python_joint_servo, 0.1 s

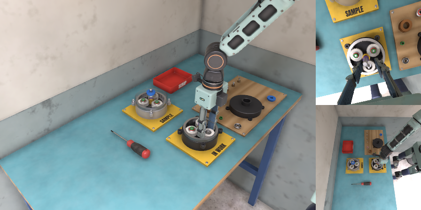R joints 11 35 27 113 -25 38 32, 471 86 931, 0 0 -100, 0 -100 0, 46. Torso joints 417. Base. Camera 83 720 1583, 56 -57 -60, -72 -70 -1
arm.servo_j([0.194, 0.612, 0.474, 1.973, -0.443, 0.657, 0.560])
arm.gripper.move(0.046)
torso.move(0.417)
base.move(0.000, 0.000, 0.000)

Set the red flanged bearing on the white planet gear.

arm.servo_j([0.205, 0.590, 0.487, 1.971, -0.426, 0.679, 0.547])
